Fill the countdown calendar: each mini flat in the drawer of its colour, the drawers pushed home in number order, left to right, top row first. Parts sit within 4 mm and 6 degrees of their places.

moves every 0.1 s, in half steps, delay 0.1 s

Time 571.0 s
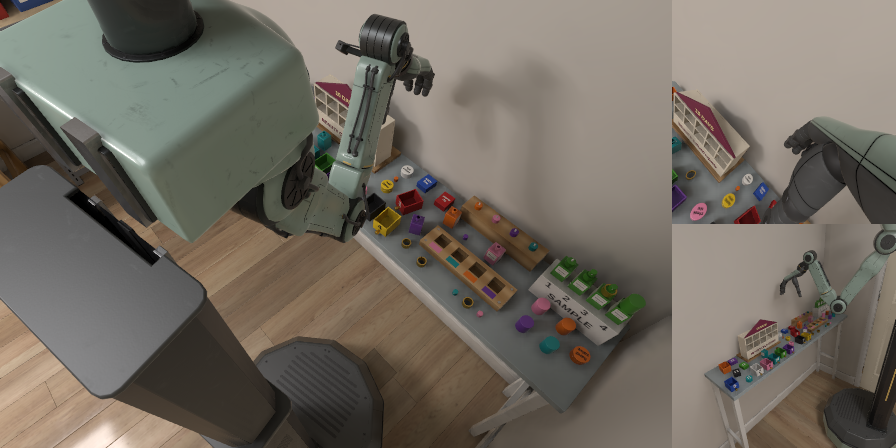C557 R525662441500600500560500580115t519487648i527625649m505626650r484626645e489675370

hold
Rm500498500
Ri497500500m500477498r500488501
Ri495500500m501448482r500451492
Ri493500499m502436455r502430465
Rm502454450r503441438
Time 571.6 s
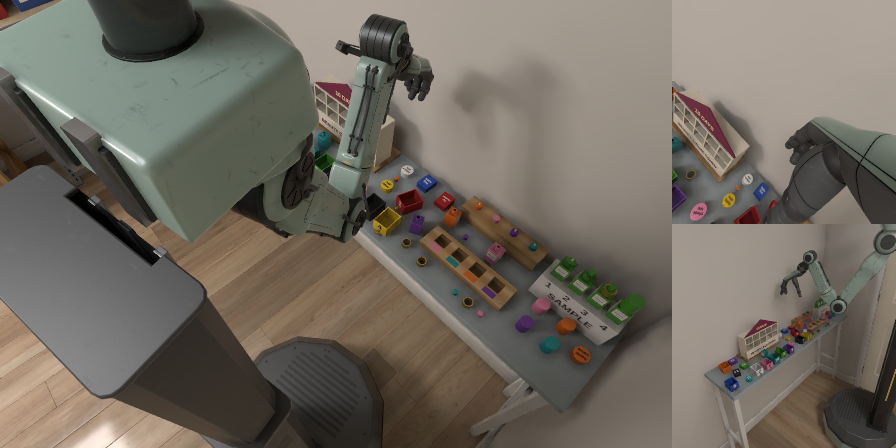C557 R526662441500600500560500580092t519487648i522623649m506572630r483576635e489675370

Rm502480465r504473445
hold
Rm500498492r500500491
Ri500501500m500500494
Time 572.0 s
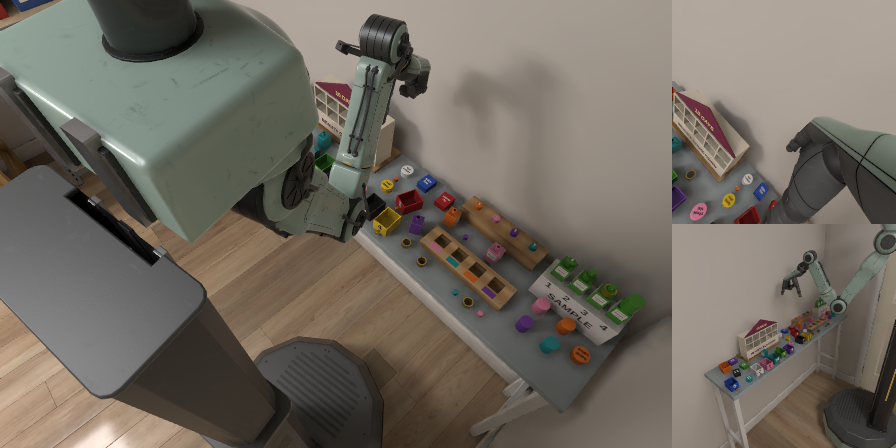C557 R526662441500600500560500580080t520487647i520621650m508552595r487549581e489675370

R504506499t500503501i500497500
R509514498t500507501i500494500
R519530496500502500500t500510501i500491500
R531548492500504500500t500511500i500490500
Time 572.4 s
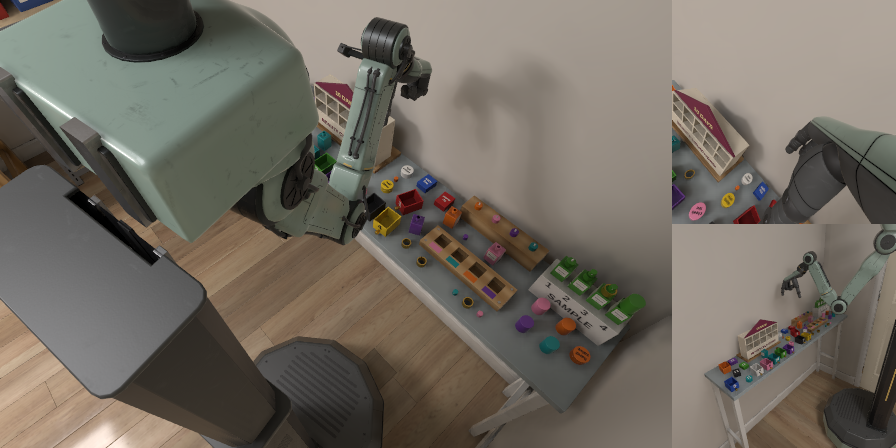C557 R527664441500600500560500580073t520492649i520616650m508553590r487549580e489675369

R542568489500506500500t500510500i500490500
R551582488500506500500t500510500i500489500
R553588488502506499500t500511500i500489500
R555588487502508499500t500511500i500495500
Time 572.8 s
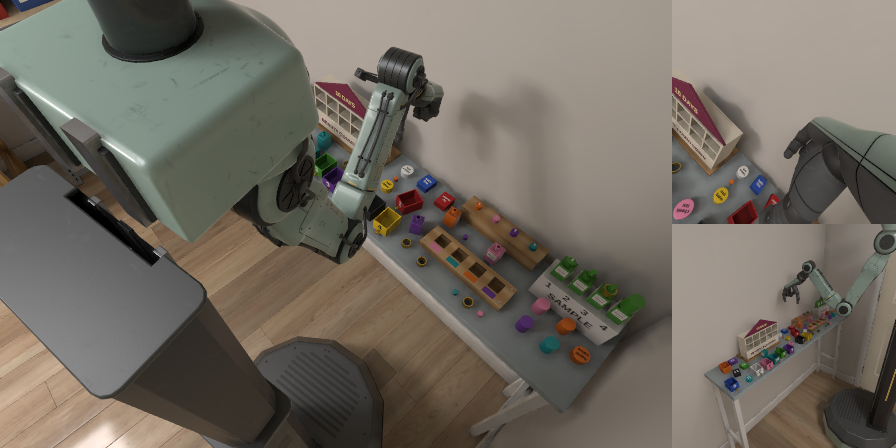C557 R538682438500600500564501577050t520507649i520600650m508553590r487549580e487680358

R555590487502508499500t499500500i500499500
R553590488500506497500t500510500i500488499m500500498r500500498
R552590487500506497500t500501500i500498500m500500499r500499500
R554588485502508499500t500504500
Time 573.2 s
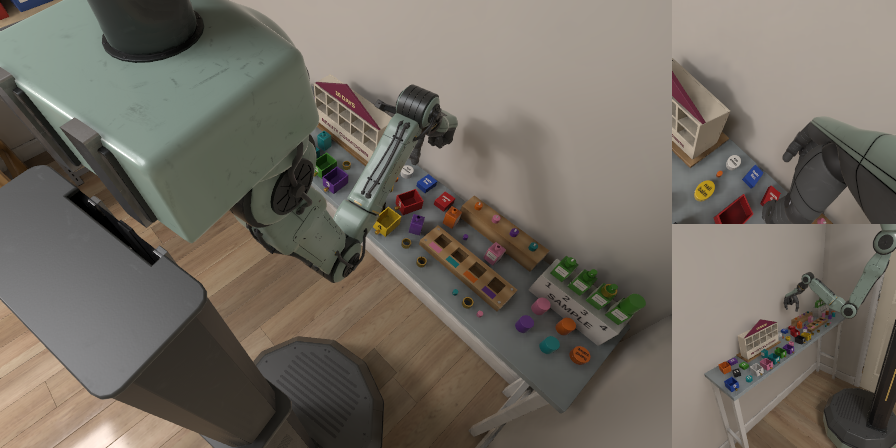C557 R549699436500600499567501574039t519514649i520592650m508553589r487549579e485683352

R555590487502508499500m500500501r500500501
R556588489502506499500
R555584490500506497500
R551578492500506497500
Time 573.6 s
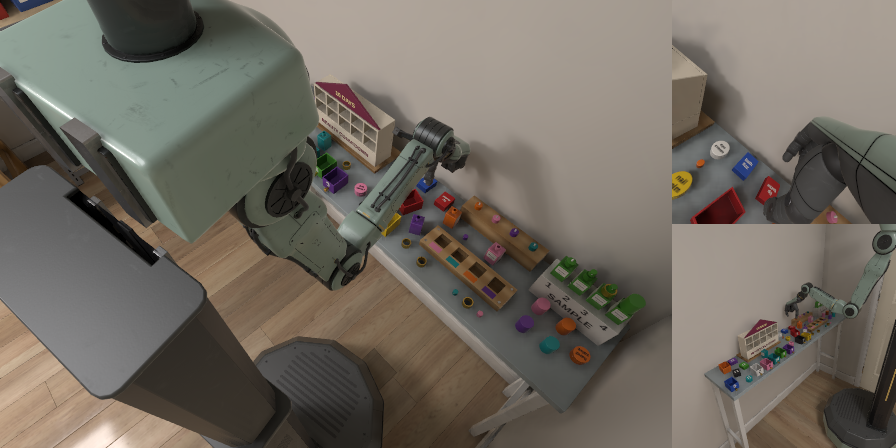C557 R561719433499600500571501570040t519515649i520596650m508553589r487548580e486683348

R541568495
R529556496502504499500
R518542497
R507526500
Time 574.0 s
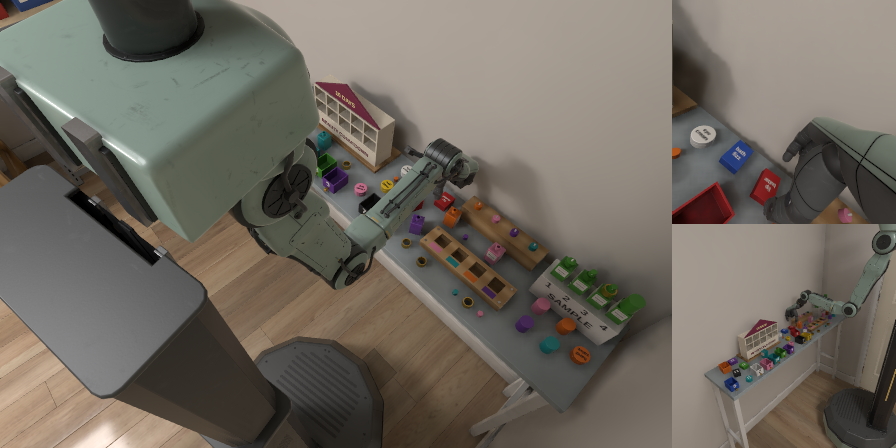C557 R568733432499600500573501568040t519515649i520596650m508553589r487548580e488683348

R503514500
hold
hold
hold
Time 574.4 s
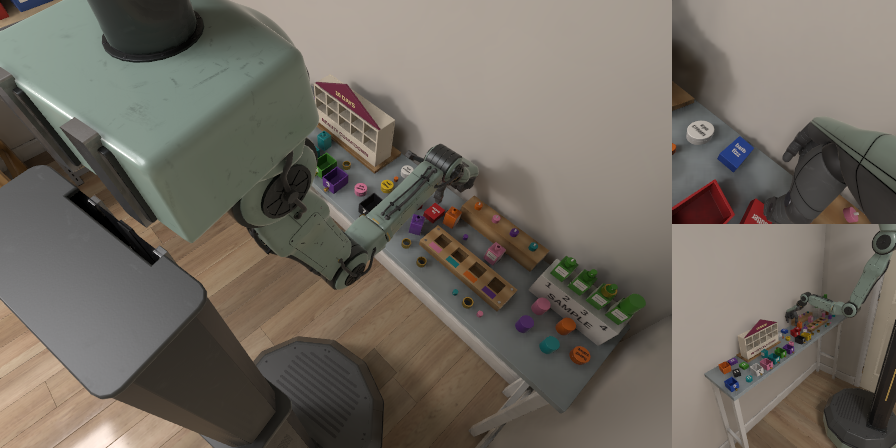C557 R569736432500600500574500568040t519515649i520596650m508553589r487548580e488683348

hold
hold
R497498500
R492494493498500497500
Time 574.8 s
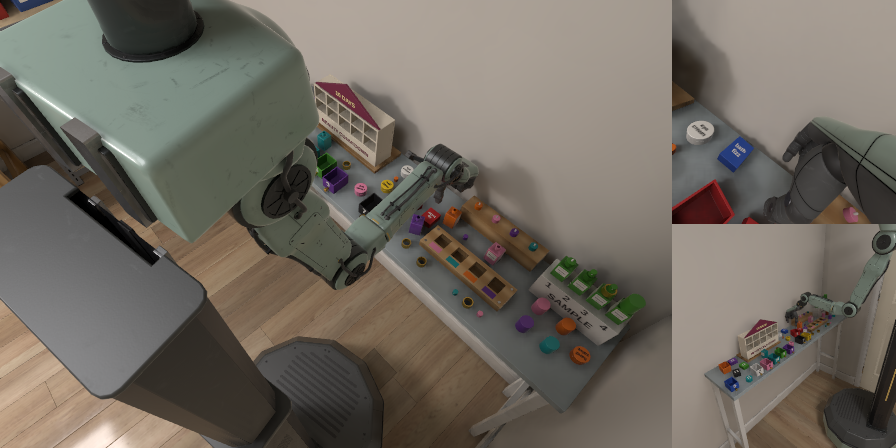C557 R569736432500600500574500568040t519515649i520596650m508553589r487548580e488683348

R485490483495502496500
R470480470492502493500
R459472461489502488500
R460472462488502491500
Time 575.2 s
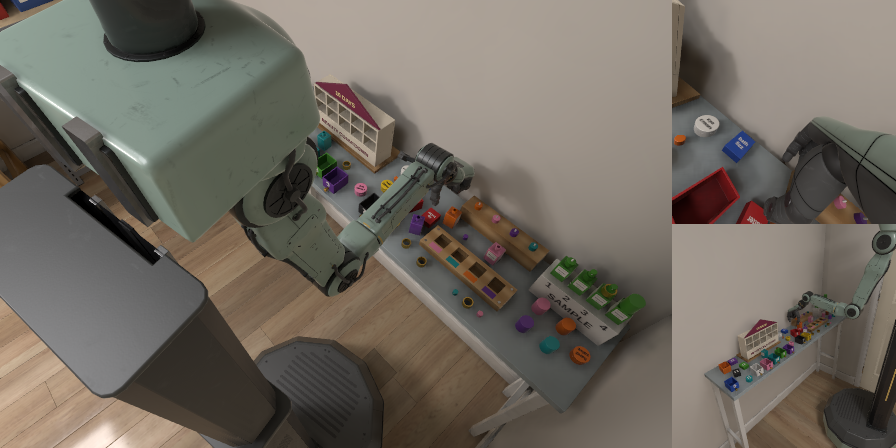C557 R565732427504600496574500567040t519515649i520596650m508553589r487548580e484684345

R470478472491502494500
R485496486
R495512496497500500500
R500512500
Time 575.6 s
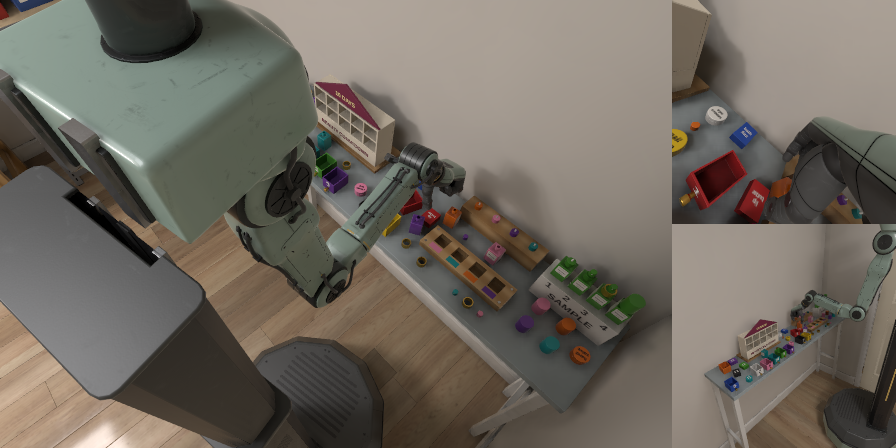C557 R559730422509599491575500566040t519515649i520596650m508553589r487548580e478686340

hold
hold
hold
hold
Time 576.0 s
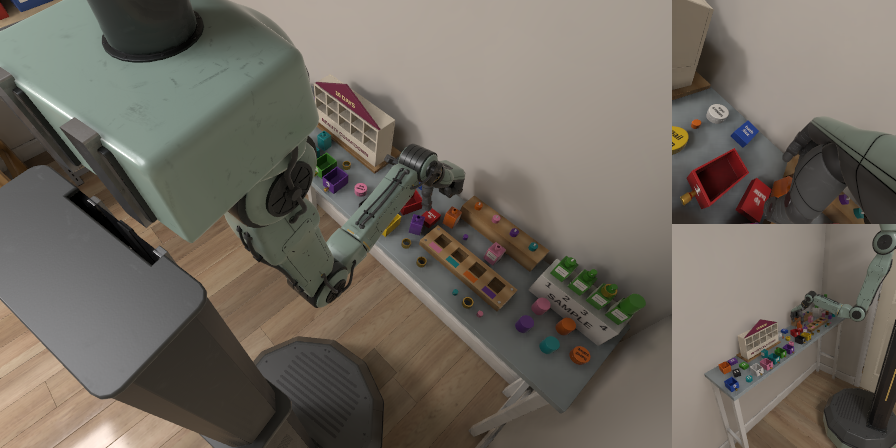C557 R559731422509599490575500566040t519515649i520596650m508553589r487548580e478686340

R499498498498500497500t500502500i499498500
R495494496494500495500t501503500i500497500
R491490494488500491500t501513499i501488499m500500498r500500498
R490486493486500488500t500502500i500498500m500499500r499500500
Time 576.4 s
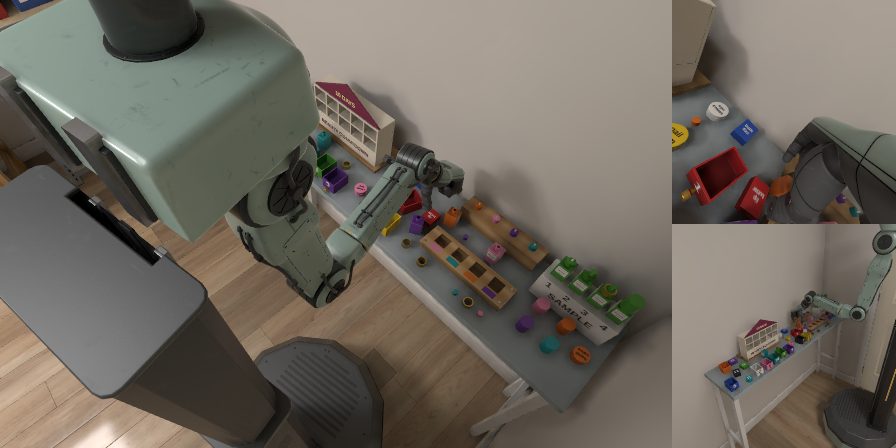C557 R559730421511599487575500566036t520518649i520594650m508553589r487548580e478686340

R487490492485500486500m500500501r500500501
R485496493484500485500m500500501r500500501
R485498493485500486500
R488500494487500489500
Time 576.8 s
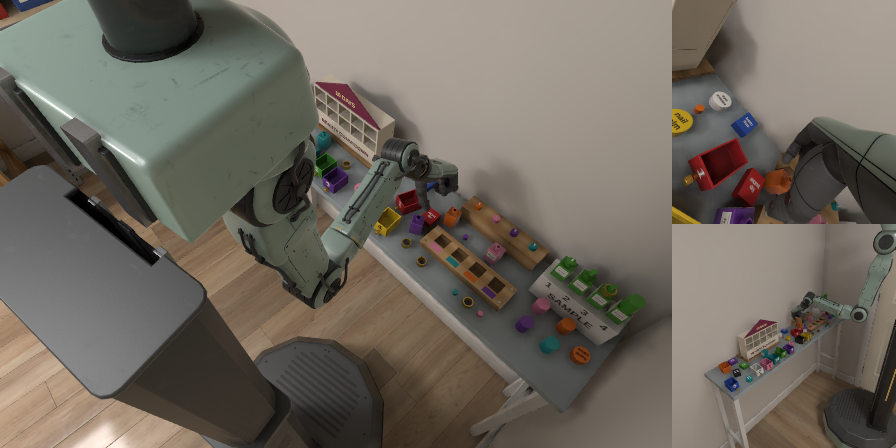C557 R556728419522595476575499566034t519519649i520592650m508552590r487548580e475686340

R493508498491500494500
R497512500
R500508500
hold
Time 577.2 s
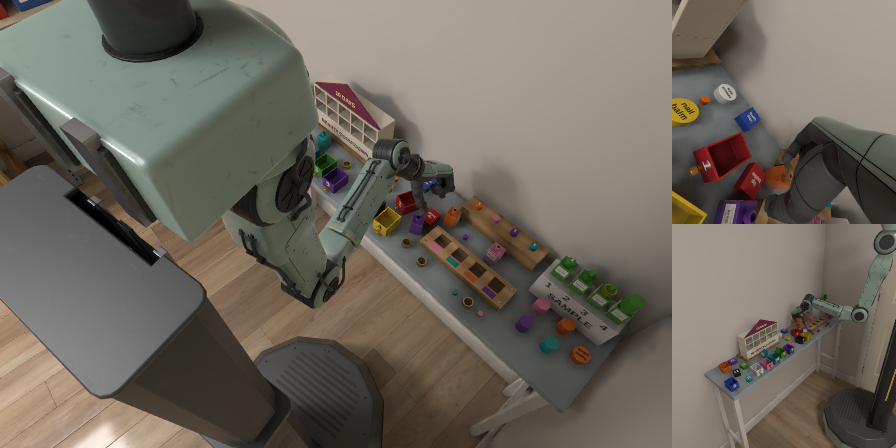C557 R555729418526592471575500566034t519519649i520593650m508552590r487548580e474686340

hold
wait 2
R500496500t500498500i500503500
R500492500498500497500t500497500i500504500
R500494500492500493500
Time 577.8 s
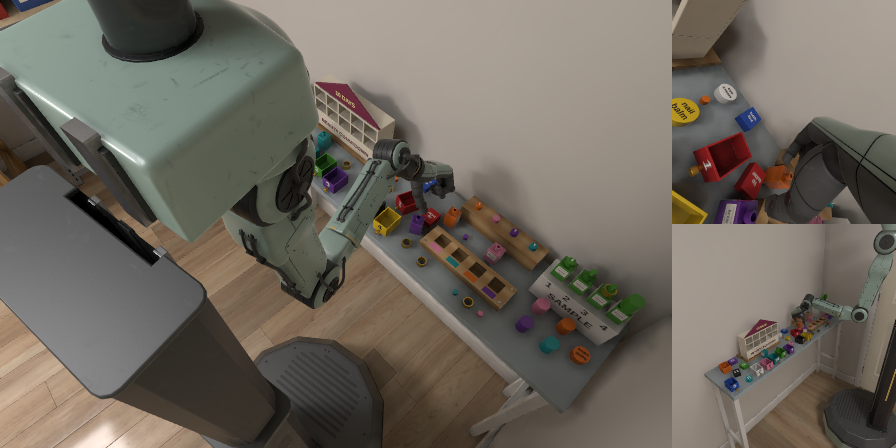C557 R555729418526592471575500566036t519518649i520594650m508552590r487548580e474686340

R498498501488500491500
R498500504488500491500
R498502504490498490500
R500506503494498495500
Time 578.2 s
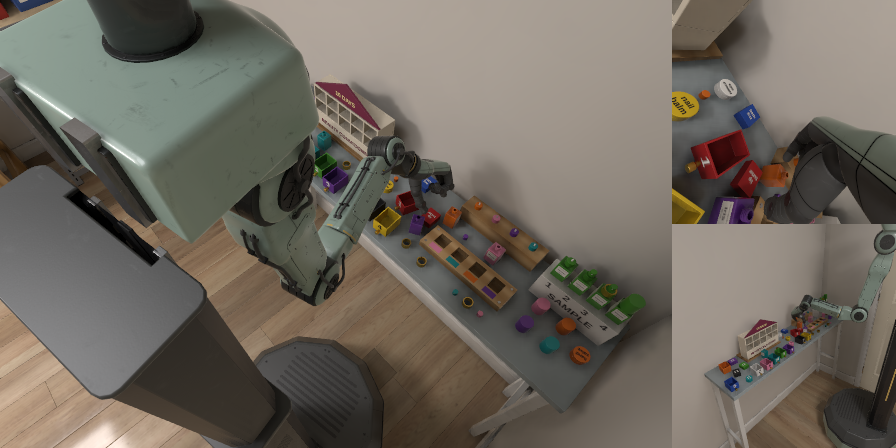C557 R555728418531588465575500566039t519516649i520596650m508552590r487548580e475686341

R498510501
R500508500
hold
hold
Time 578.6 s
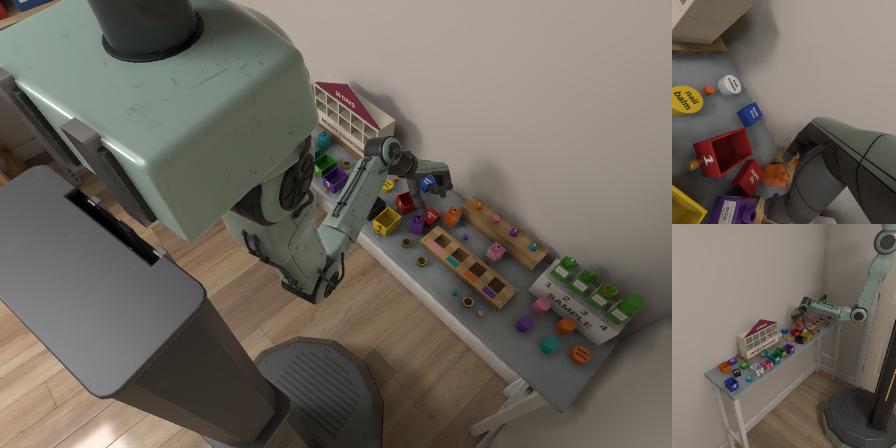C557 R555730418533587463574500567039t519516649i520596650m508552590r487548580e474686342

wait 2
R500494500500498500500t500505500i500497500
R500490500500496500500t500506500i500495500
R500494500501486502500i500495500
R500498497502478503500t500504500i500495500
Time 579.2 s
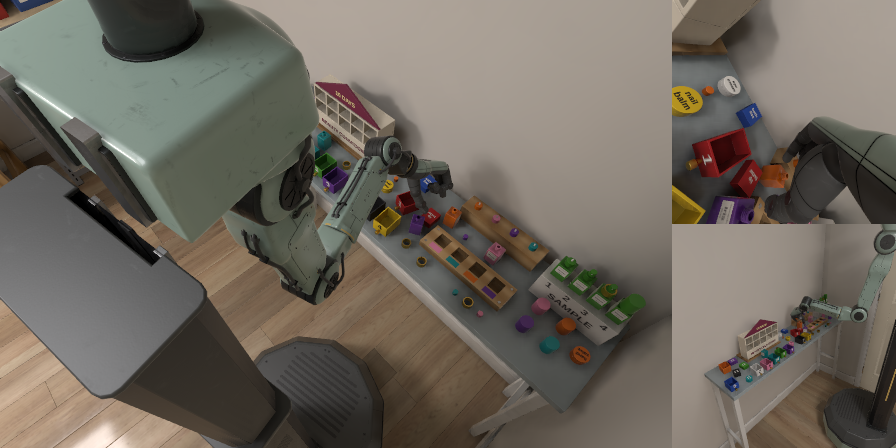C557 R555729418534587463574500568034t519520649i520594650m508552590r487548580e474686341

R500500497504470505500t500503499
R500500497502466506500t501515497i502484497m500500497r500500497
R502500496502464506500t500501500i500498500m500500501r500500499
R502502496502464506500t501507499i501492499m500500499r500500499
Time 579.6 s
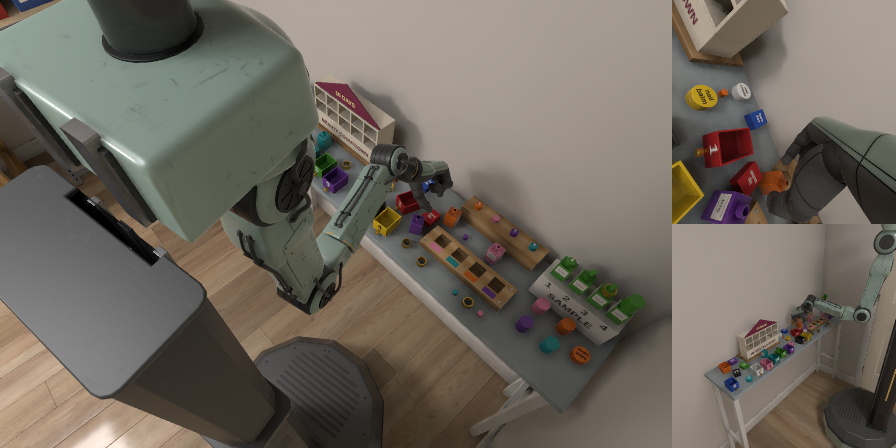C557 R555728418538588472557501582023t519527648i520586650m508552589r487548579e473687336

R502502499502464506500t500494501i499506501m500500502r500500502
R502502499503464508500
R502502496502464506500r500500501
R502502496502464506500
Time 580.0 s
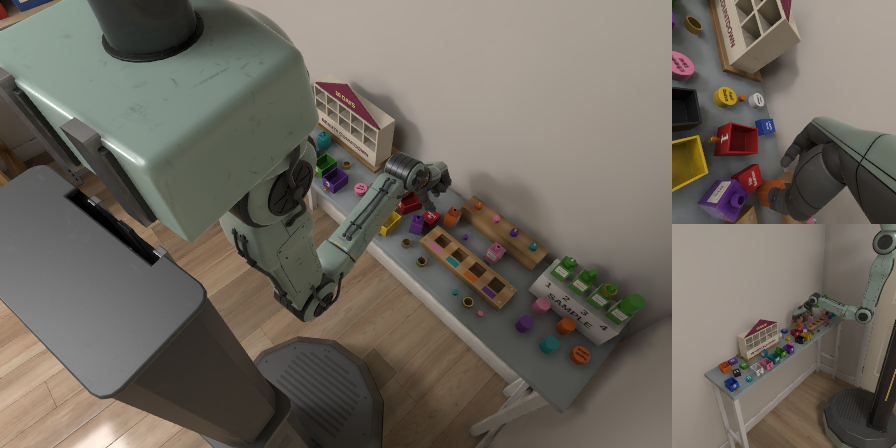C557 R556729418539591484533502594023t520527648i520586650m508552589r487548580e472687333

R500502497500464507500
R500504497500464507500
R500504497499464506500t500499500
R503502498499462506500
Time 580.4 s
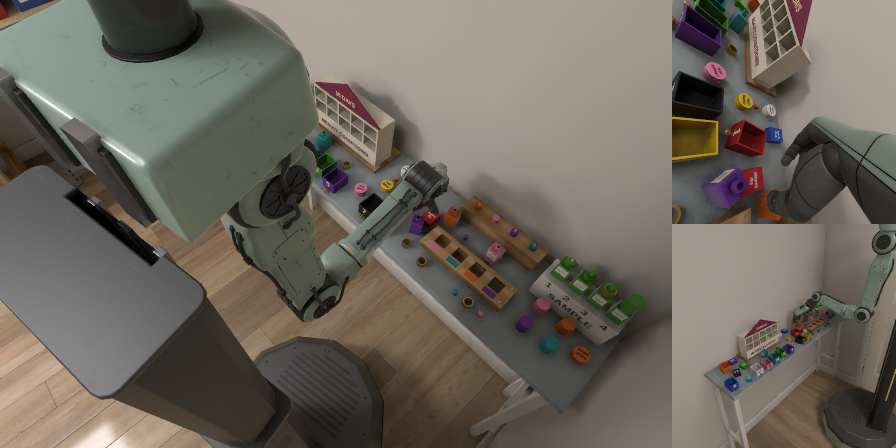C557 R556730418538593497502502600025t520525648i520587650m508552590r487548580e475687334

R503502498500462507500
R502502496500464507500
R502500496499464506500
R500500497499464506500
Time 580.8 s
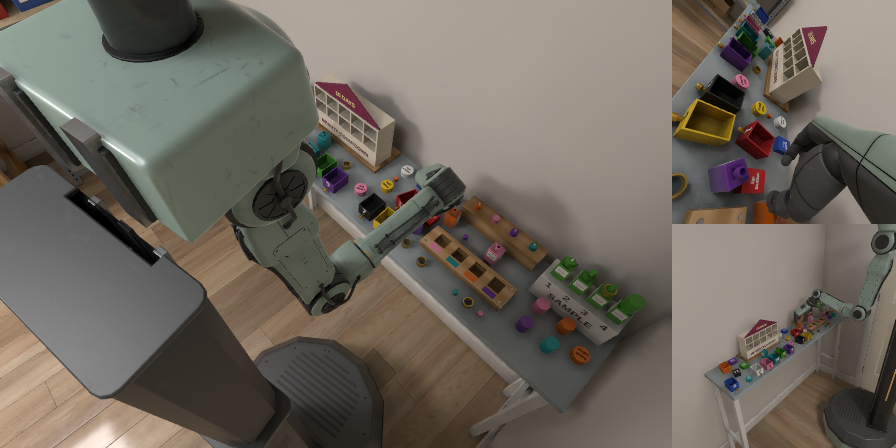C557 R556730418534594506477502597026t520524648i520587650m508552590r487548580e480686336

R500498497499464506500
R502498496496464505500
R500498497496464505500
R500496497498464507500
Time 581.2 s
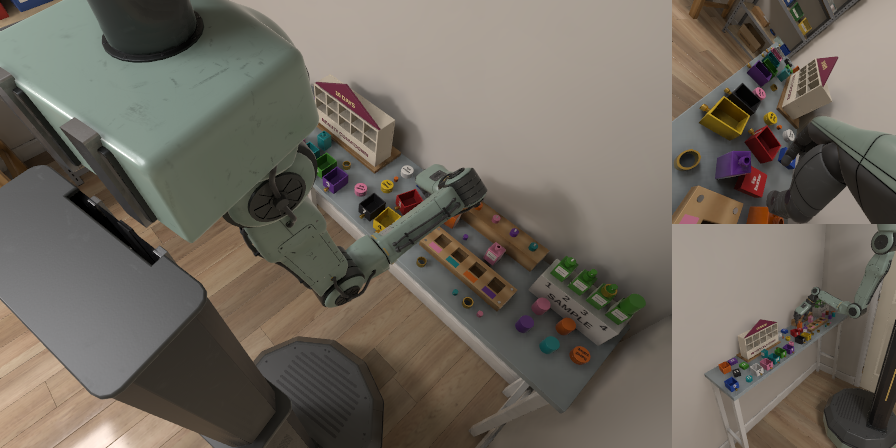C557 R556730418528595514451502587026t520524648i520587650m508552590r487548580e487684340

R500498497498466507500
R500502497498470504500
R500512497498476504500
R499520498498482504500
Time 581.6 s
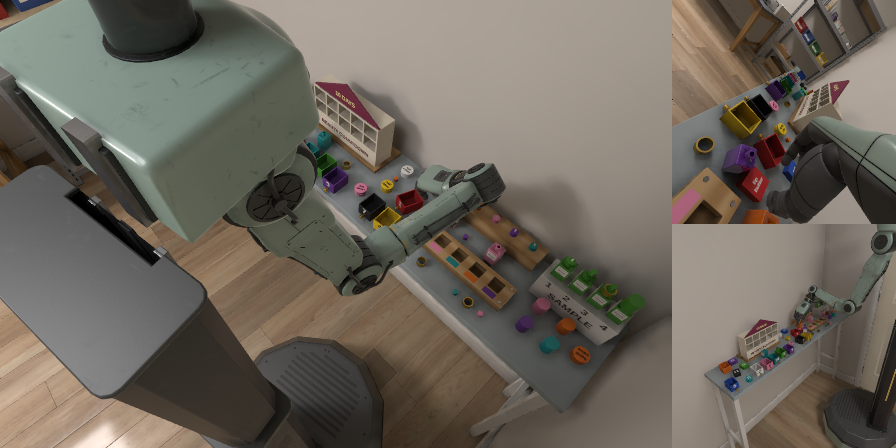C557 R556730417520596519430501572026t520524648i520587650m508552590r487548580e496682344

R500522500498490501500
R500518500500496500500
R500510500
hold
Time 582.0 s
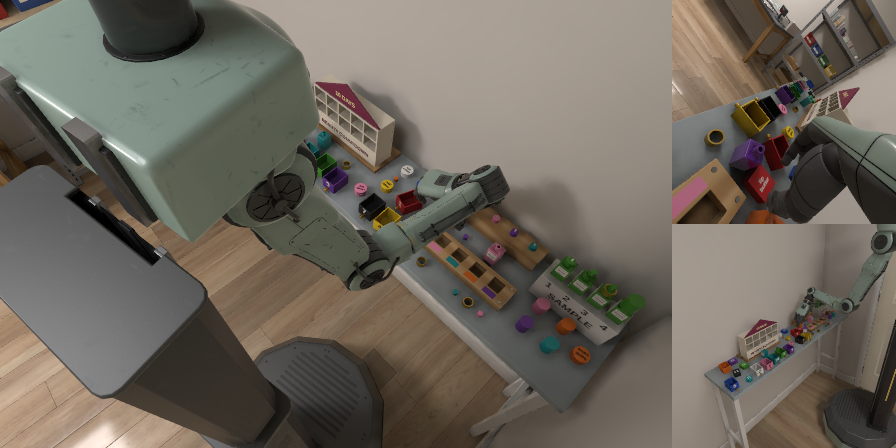C557 R556734417517597520424500565026t520524648i520587650m508552590r487548580e499680346

hold
hold
hold
R500508500
R500520500
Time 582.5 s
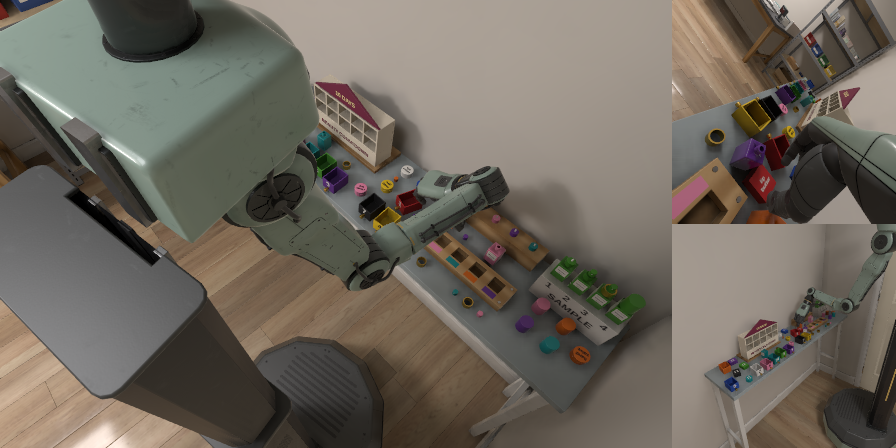C557 R556734417517597520424500565026t520524648i520587650m508552590r487548580e499680346

R500528500
R500532500
R500534500
R500532500
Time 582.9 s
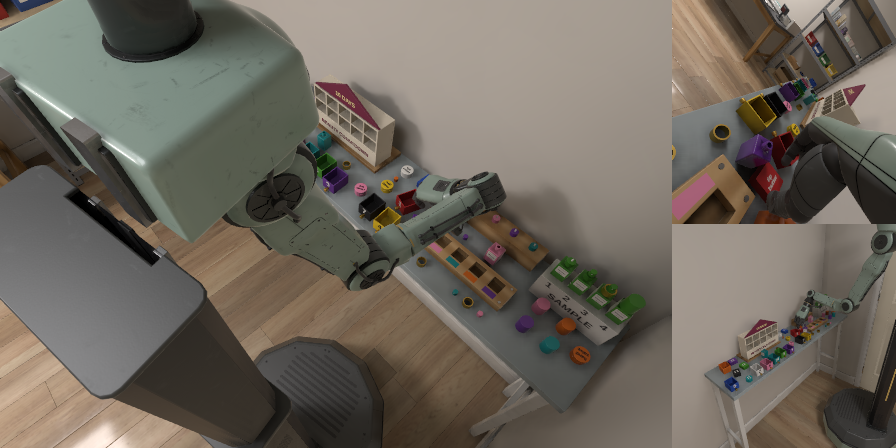C557 R556740417517597520424500565026t520524648i520587650m508552590r487548580e499680346

R499522498
R499514498
hold
hold
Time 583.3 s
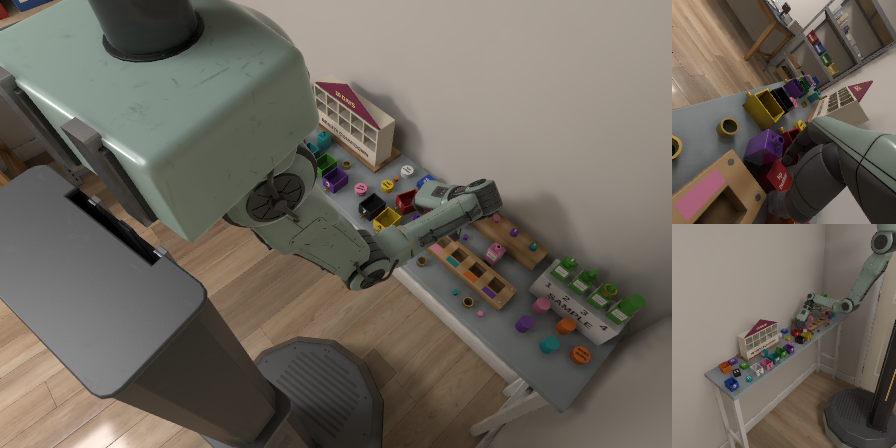C557 R555745417517597520424500565026t520524648i520587650m508552590r487548580e499680346

hold
Rt500503500i500498500
Rt500504500i500496500
Rt500504500
Rt500504500i500496500
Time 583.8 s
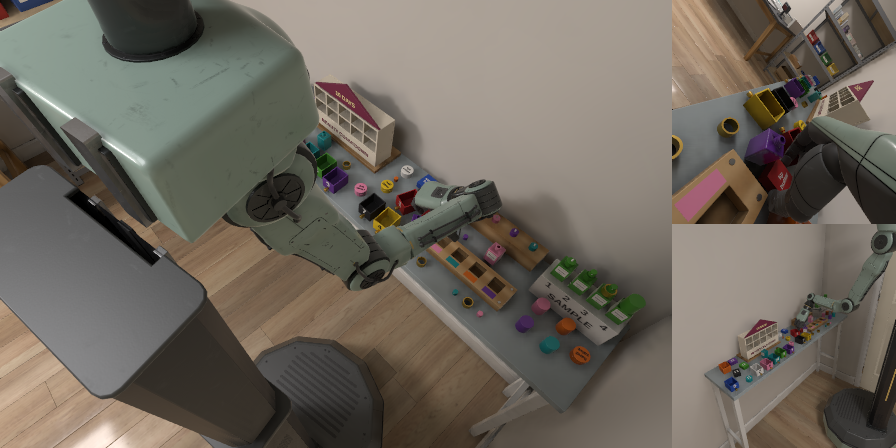C557 R555746417517597520424500565023t520526648i520586650m508552590r487548580e499680346

Rt500499500i500501500
Rt500502500i500497500m500500499r500500499
Rt500506499i500493499m500500496r500500497
Rt501510498i501490498r500500496
R500494500m500500496
R500486500t500510498i501491498m500500496r500500497
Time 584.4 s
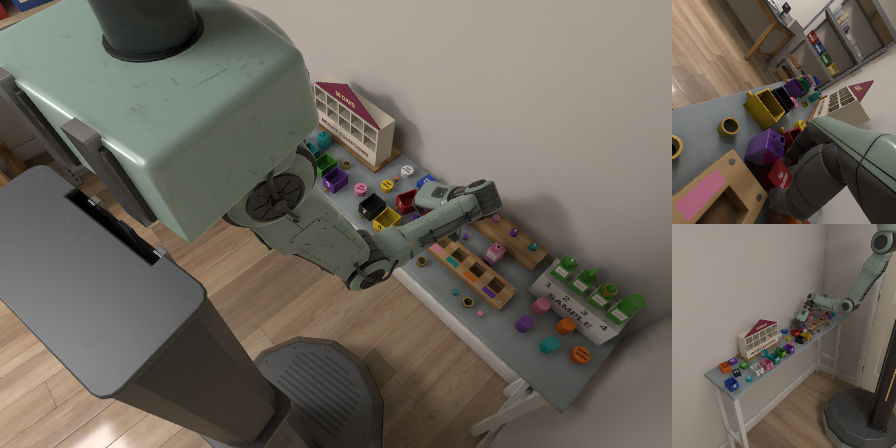C557 R555746417517597520424500565020t520529648i520583650m508552586r487548577e499680346

R500470500m500500496r500500497
R500450500m500500496r500500497
R496436505500504500500t501510498m500500496r500501497
R487434512500510500500m500500496r500501497
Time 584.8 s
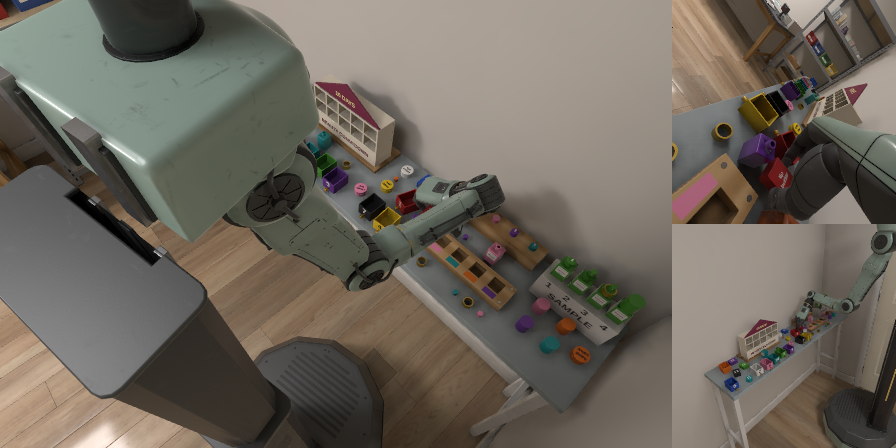C557 R556739417517596520424500565019t519529648i520582650m508552582r487548573e498680346

R475452523498518501500
R462482536500526500500m500501497r500501497
R456500542501530502500
R458498541501530502500
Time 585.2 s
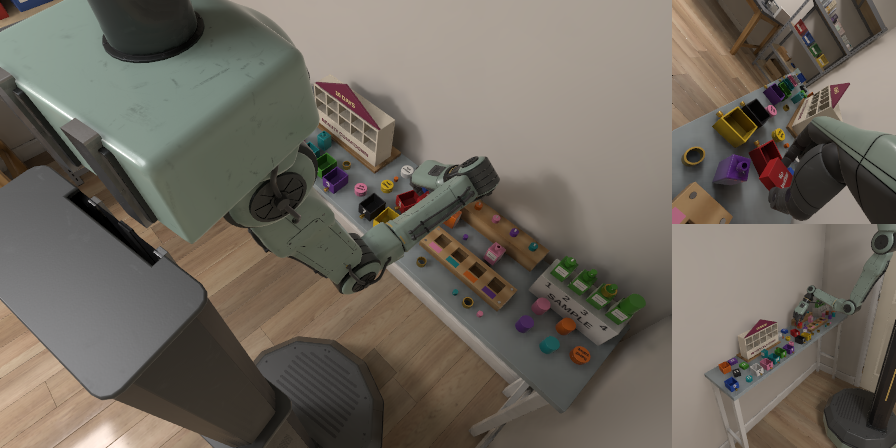C557 R551729422520597517433500574019t519529648i520582650m508553577r487550570e493682345

R463498534500526500500m500501499r500502498
R470506527502520499500
R481512519502512499500
R492514509
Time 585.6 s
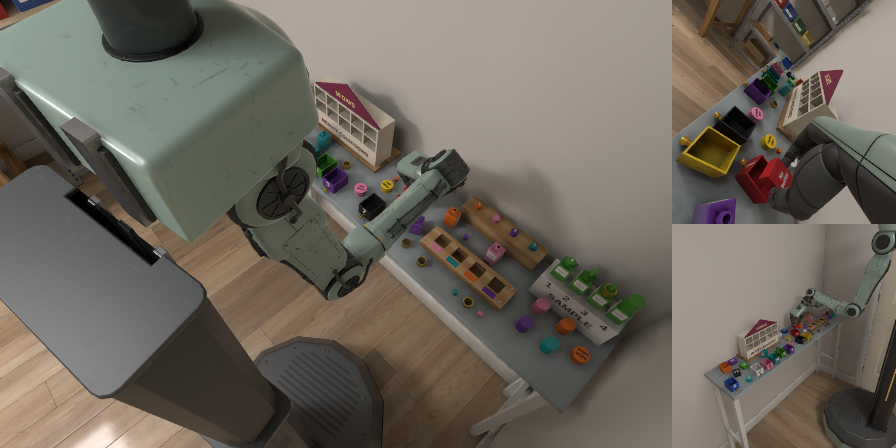C557 R543729429522597513449500586020t519529648i520582650m508554576r486552567e485685343

R498512501500502500500
hold
hold
hold
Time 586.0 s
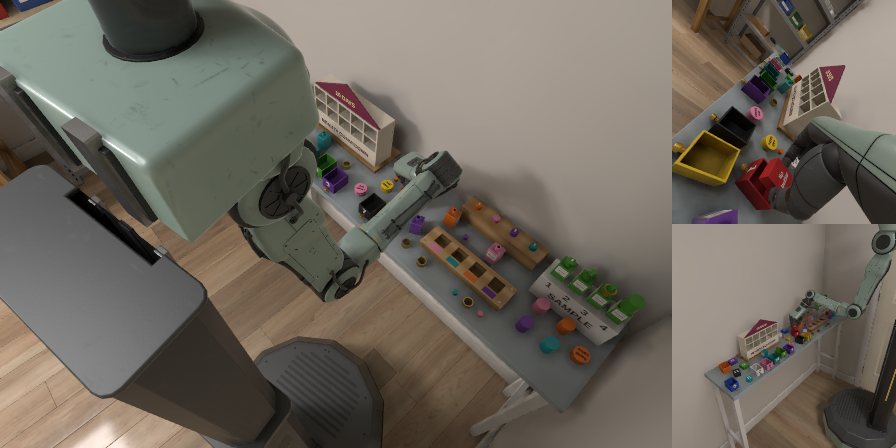C557 R541732430523597512451500587020t519529648i520582650m508554575r486552567e484685342

hold
hold
R500508500500502500500
R500516500500504500500
R500522500500504500500
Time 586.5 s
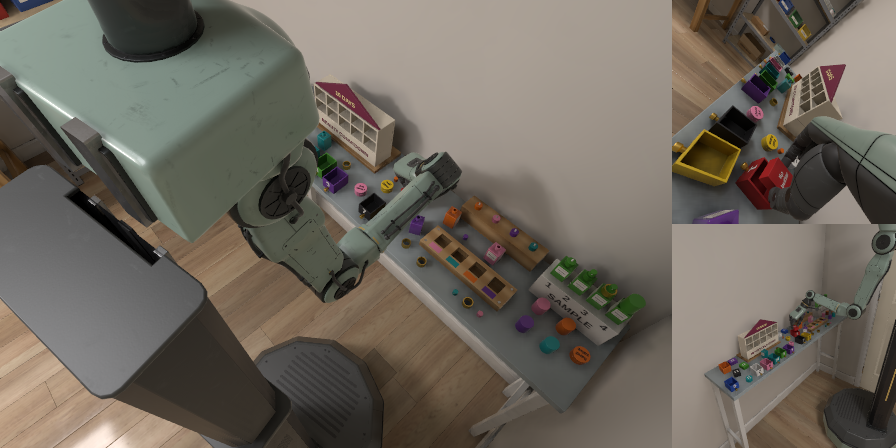C557 R542733430523597512452500588020t519529648i520582650m508554575r486552567e484685342

R500524500
R500520500
R500512500
R500504500
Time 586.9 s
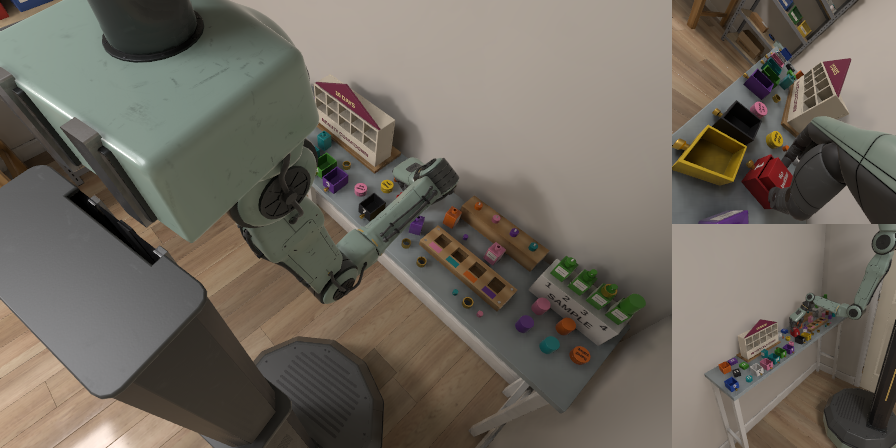C557 R542737430523597512453500588020t519529648i520582650m508554575r486552567e483685342

hold
hold
R500502500t501505499i500495499
Rt499500500i500499500
Rt500499500i500501500
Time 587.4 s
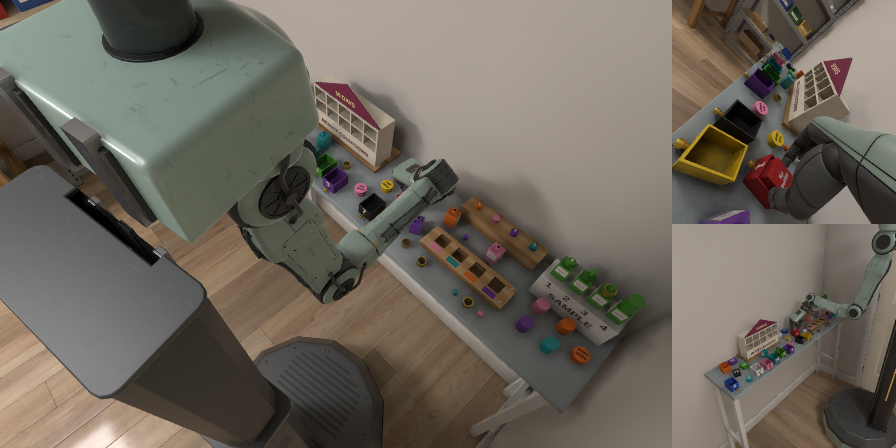C557 R542738430523597512453500588020t519529648i520583650m508554575r486552567e483685342

hold
Rt500499500i500501500
R500498500i500501500
R500490500t500495500i500505500m500500501r500500501
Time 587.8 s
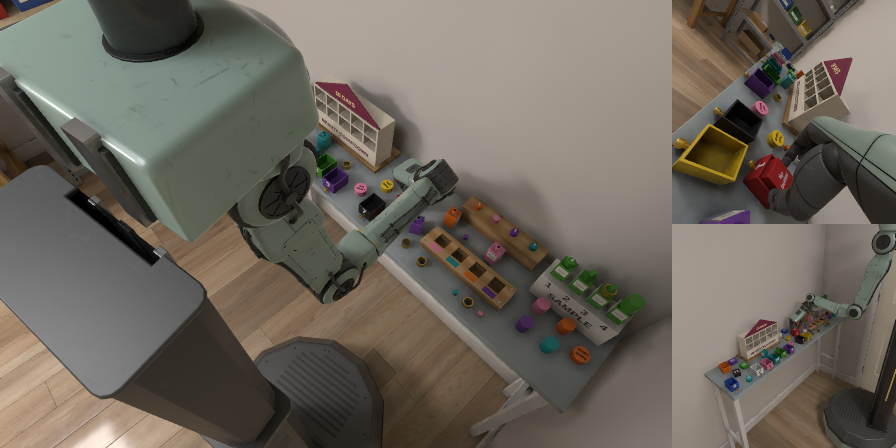C557 R542738430523597512453500588023t519527648i520584650m508554575r486552567e483685342

R503478498t501492500i500509500m500499506r500498505
R516464488502500499500t501491500i500510500m500499507r500498506
R531454478502500496500m500500507r500499506
R551448465504498495500t500496500m500500507r500499506
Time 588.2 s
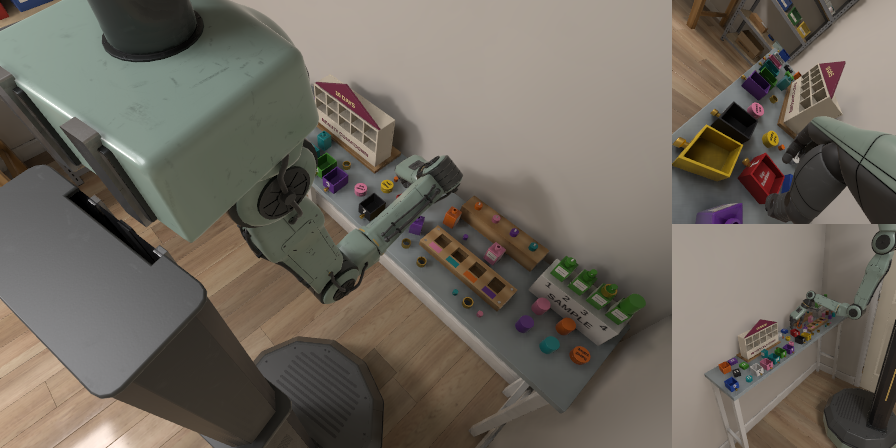C557 R544732428524596513453500588035t519519648i520594650m508553582r487550572e483685342

R566446454505498494500m500499506r500499506
R571444451504498492500m500499505r500498505
R568444450503496490500
R563446454504496492500
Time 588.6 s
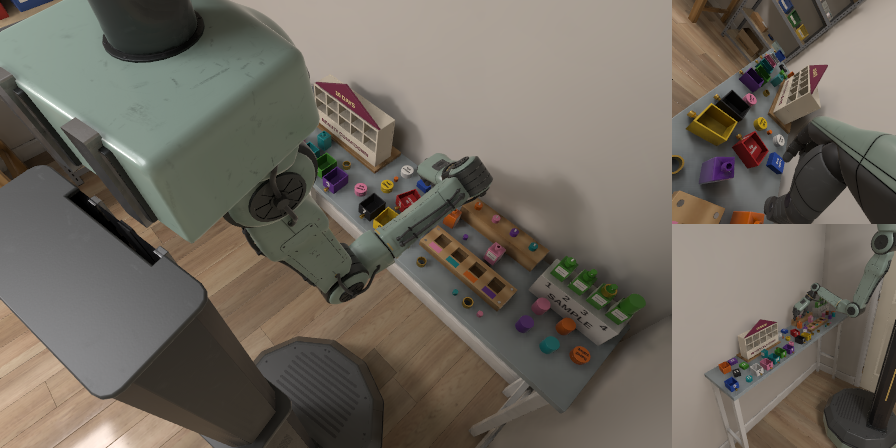C557 R558720419529594517452499588038t519516648i520596650m508552589r487548579e488684341

R559450459502498493500
R548460467501498494500
R538468474501498494500
R525478484
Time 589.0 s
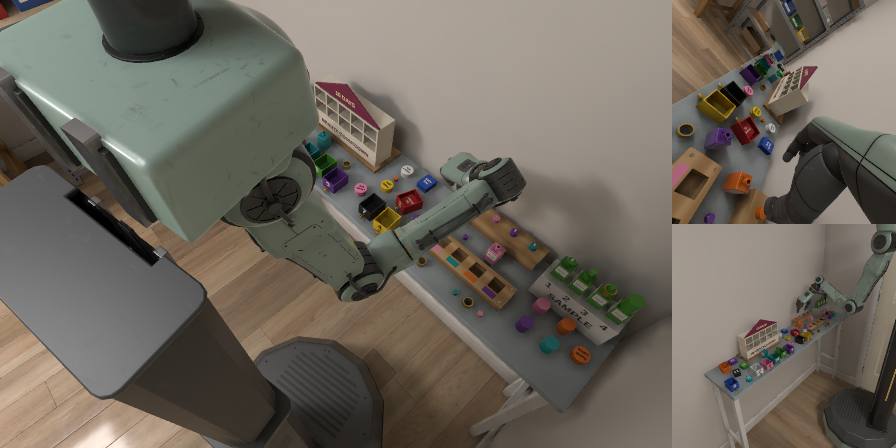C557 R571709410534592520449499586038t519516648i520596650m508552589r487548580e497682341

R515488489
R505496496
R502498499
hold
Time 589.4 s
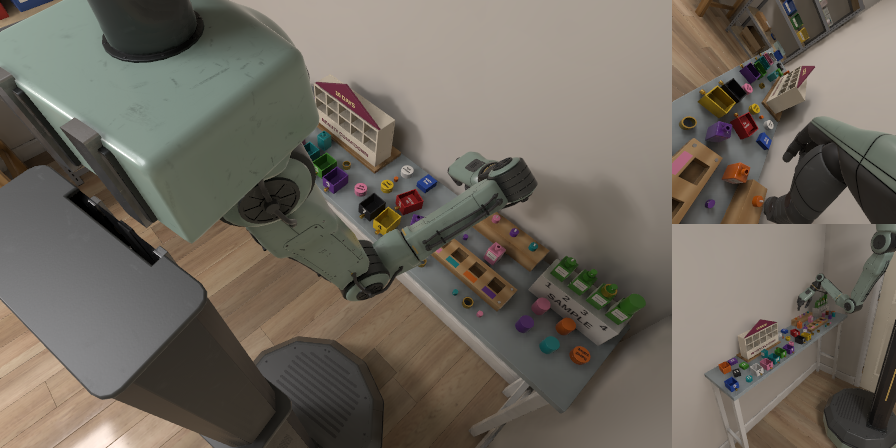C557 R573707409534592520449500586038t519516648i520596650m508552589r487548580e499681341

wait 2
B500500502
B500500507
B500500513
B500500517
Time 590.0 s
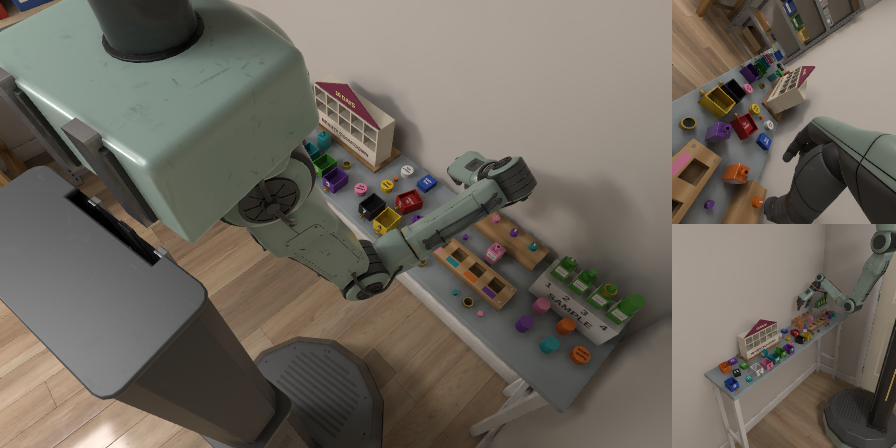C557 R572707409534592520449500586038t519516648i520596650m508552589r487548580e499681341

B500500522
R498500501 B500500526
B500500531
R498500501 B500500535
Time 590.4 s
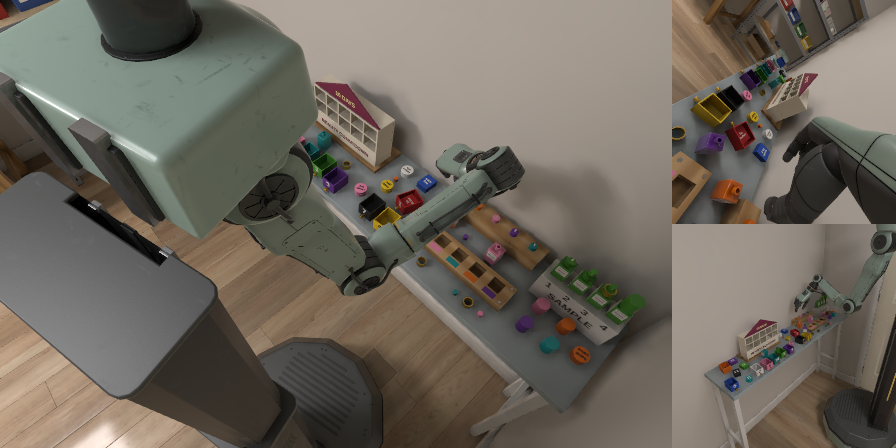C557 R564707418532592523442500582038t519516648i520596650m508552589r487548580e496681345

B500500539
B500500543
B500500547
B500500551
